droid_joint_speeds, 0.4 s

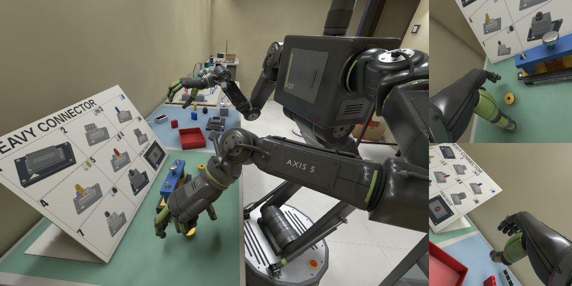R joints 3 25 4 138 -164 67 -172, 472 -261 164, 59 -5 -81, 81 14 58, 51, tips 15 14 124, 21 80 126, 4 80 125, -12 81 122, -27 83 110. L joints 63 56 -75 108 42 -66 61, 521 242 47, 0 -1 -100, -100 -3 0, 96, tips 15 12 123, 23 -105 125, 6 -106 125, -10 -40 66, -22 -39 59. Torso joints 387. Base. Camera 552 530 427, -26 -82 -51, -96 28 2

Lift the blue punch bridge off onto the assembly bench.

[-0.01, 0.00, 0.00, 0.00, 0.00, -0.01, 0.00, 0.46, 0.000, 0.000, 0.000, 0.000, 0.000, 0.000, 0.000, 0.000, 0.000, 0.000, 0.000, 0.000, 0.000, 0.000, 0.000, 0.25, -0.21, 0.07, 0.05, 0.24, -0.25, -0.19, 0.25, 0.000, -0.041, 0.003, 0.003, 0.035, 0.002, 0.001, 0.037, 0.000, 0.000, 0.000, 0.000, 0.000, 0.000, 0.000, 0.002, 0.000, 0.000, 0.000]
